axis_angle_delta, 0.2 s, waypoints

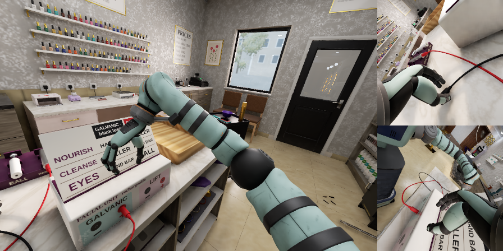R 556 -17 1046, 1 -4 -100, -35 94 -4, 43, tips 12 11 105, 21 67 105, 5 68 105. L 587 295 911, 0 3 -100, -94 33 1, 24, tips 12 -21 104, 20 -58 106, 6 -58 105. Base. Camera 234 -33 1281, 86 -37 -36, -36 -93 10

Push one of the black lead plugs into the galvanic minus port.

right position: 0.0 0.0 0.0; gripper: 4.4; thumb: 0.0 0.0 0.0; index: 0.0 0.0 0.0; middle: 0.0 -0.1 0.0
left position: 0.0 0.0 -0.8; rotation: 0.38 -0.91 -0.18 0.1; gripper: 2.4; thumb: 0.1 0.1 0.1; index: 0.0 0.0 0.0; middle: 0.0 -0.1 0.0
base: 0.0 0.0 0.0
